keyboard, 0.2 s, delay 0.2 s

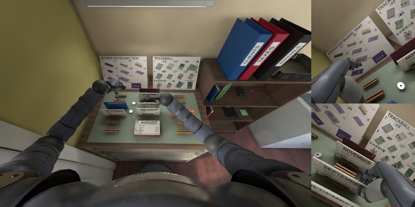R 13 630 447, -17 99 0, 1 0 100, 6, tips 15 35 124, 21 56 125, 4 55 125, -13 56 122, -27 58 109. L -253 542 497, 0 99 17, -1 17 -99, 96, tips 15 19 119, 21 -111 122, 4 -113 121, -13 -114 118, -28 -111 97. Base. Head 0 54. Camera 716, 0 81 58, 100 0 0

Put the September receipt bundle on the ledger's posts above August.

R> x6 thumb 0 3 -2 index 0 0 -1 middle 0 1 -1 ring 0 -2 0 little 0 -2 0
